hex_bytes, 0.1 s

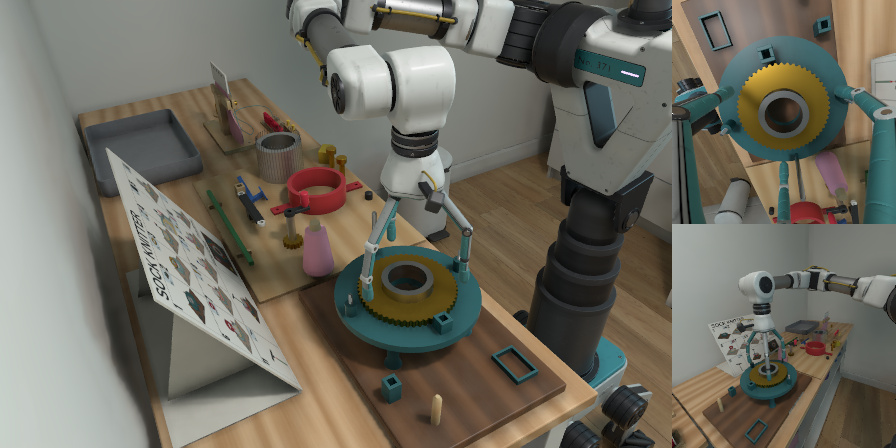R 84 517 598, -1 100 0, -95 -1 31, 153, tips 0 -83 199, 72 42 199, -72 42 200. Base. Camera 648, -3 58 81, 100 5 0

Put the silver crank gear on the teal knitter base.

7FA80F7698008008003CC8008468007C47E67FA8337E1801800800800
